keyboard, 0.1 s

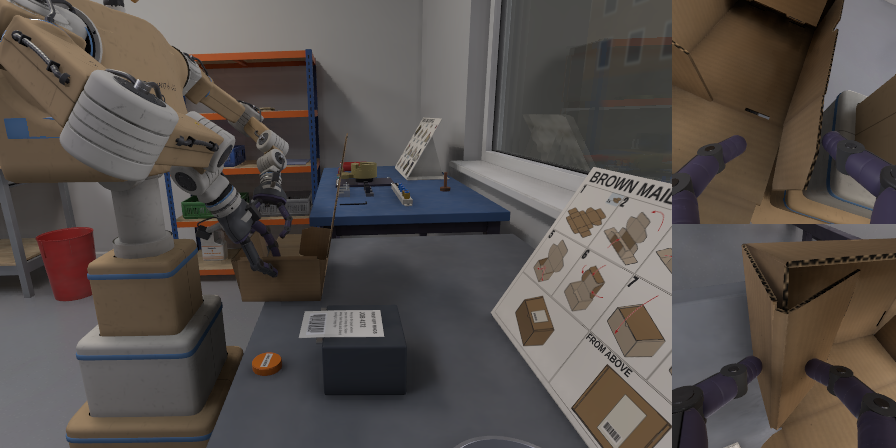R -133 281 771, 44 84 33, 1 -37 93, 34, tips 0 -26 146, 0 25 147. L -188 294 1039, 2 67 -75, -93 -27 -27, 60, tips 0 39 146, 0 -38 147. Base. Camera 364, -1 26 97, 100 3 0

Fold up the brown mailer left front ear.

R> x1 L> d2 f9 s1 x1
